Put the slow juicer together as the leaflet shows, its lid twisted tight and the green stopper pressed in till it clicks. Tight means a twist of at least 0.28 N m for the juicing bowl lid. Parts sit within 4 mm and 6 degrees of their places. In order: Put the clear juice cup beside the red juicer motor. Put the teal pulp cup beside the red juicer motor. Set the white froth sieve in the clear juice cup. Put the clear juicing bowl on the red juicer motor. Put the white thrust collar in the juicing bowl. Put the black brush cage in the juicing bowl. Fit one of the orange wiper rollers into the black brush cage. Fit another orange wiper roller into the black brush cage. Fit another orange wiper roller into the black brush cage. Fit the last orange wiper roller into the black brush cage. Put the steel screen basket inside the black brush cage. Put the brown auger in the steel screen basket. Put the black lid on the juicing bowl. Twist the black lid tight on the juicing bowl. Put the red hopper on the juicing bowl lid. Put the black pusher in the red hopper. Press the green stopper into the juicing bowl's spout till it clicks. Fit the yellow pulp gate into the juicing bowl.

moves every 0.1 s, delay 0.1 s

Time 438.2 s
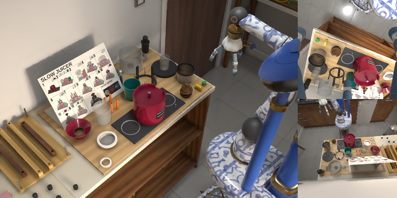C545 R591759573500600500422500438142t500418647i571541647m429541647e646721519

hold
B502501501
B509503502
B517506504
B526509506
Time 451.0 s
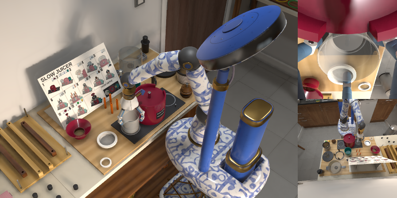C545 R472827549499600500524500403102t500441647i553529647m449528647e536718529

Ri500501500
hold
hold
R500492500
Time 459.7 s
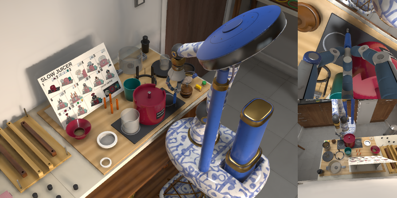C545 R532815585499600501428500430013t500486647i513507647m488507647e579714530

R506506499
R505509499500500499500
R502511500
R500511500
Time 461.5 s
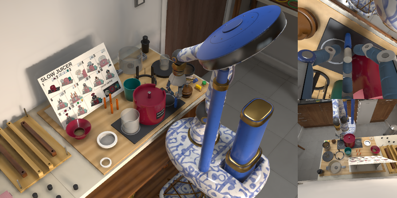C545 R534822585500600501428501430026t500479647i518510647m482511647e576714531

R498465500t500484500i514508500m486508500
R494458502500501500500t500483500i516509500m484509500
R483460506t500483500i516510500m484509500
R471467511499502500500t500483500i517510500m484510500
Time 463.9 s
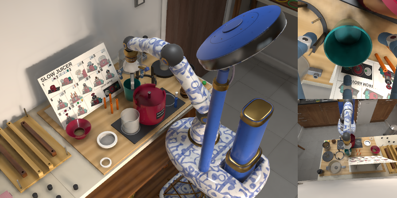C545 R475822608500600500417500444113t500436647i556533647m444533647e520728548

R501518500
R500515501
R500509500
R500504500
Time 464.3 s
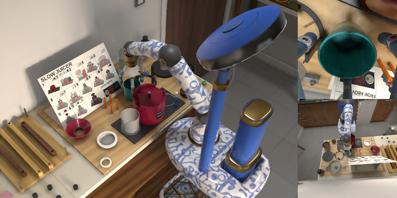C545 R475829608500600500417500444113t500436647i556533647m444533647e518730549

hold
hold
Rt500504500i499499500m501499500
Rt500506500i497498500m503498500
hold
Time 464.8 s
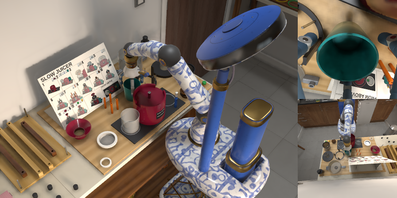C545 R475829608500600500417500444109t500439647i555532647m445532647e518730549

Ri496498500m504498500
Ri496498500m504498500
Ri496498500m504498500
Rt500502500i496498500m504498500
Ri496497500m504497500
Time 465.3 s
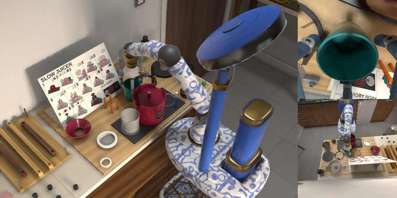C545 R475829608500600500417500444099t500442647i549529647m451529647e518730549

Rt500503500i496497500m504497500
Rt500503500i496497500m504497500
Rt500503500i496498500m504498500
Rt500503500i500501500m500501500
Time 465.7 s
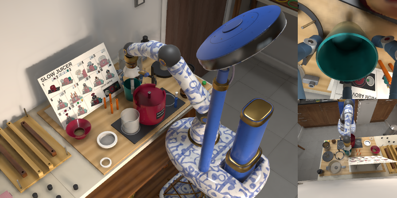C545 R475829608500600500417500444092t500446647i547527647m454527647e518730549

Rt500503500i501501500
Rt500501500i496498500m504498500
Rt500504500i490494499m510494499
Rt500507499i486492498m514491498
Ri487493499m513493499
Rt500508499m512494499
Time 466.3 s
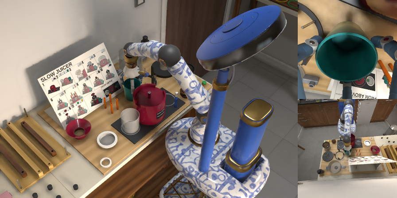C545 R475829608500600500417500444089t500446646i545525646m455525646e518730549

Rt500508500i488494499
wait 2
R500490500
R501478500
R502465499
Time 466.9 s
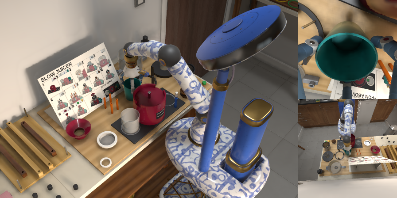C545 R475827608500600500417500444089t500446647i545525646m455525646e519729548

R504455499
R507450500500499500500e516488492
R510447500500498500500e517489492
R512447499499497500500
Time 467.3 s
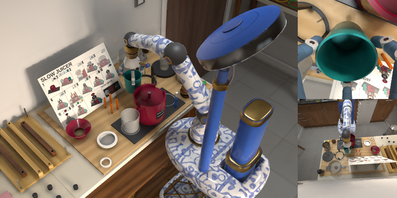C545 R477808608499600501418500443089t500446647i545525646m455525646e527724545

R516448498499497500500
R526453498500497500500
R535461497500497500500
R545473496500497500500
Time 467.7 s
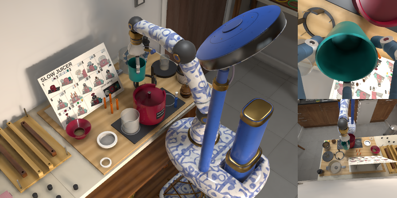C545 R486787607499600500420499439089t500446647i545525646m455525646e538718542

R551487496500497499500
R553501495500497499500
R551513495500497499500
R544527496499497499500
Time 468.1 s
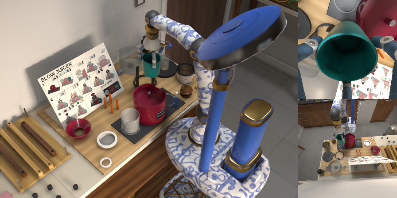C545 R506783605499600501423499436089t500446647i545525646m455525646e556714537

R535539497499497499500
R523548498500498499500
R515551499501498500500
R512552499500497500500
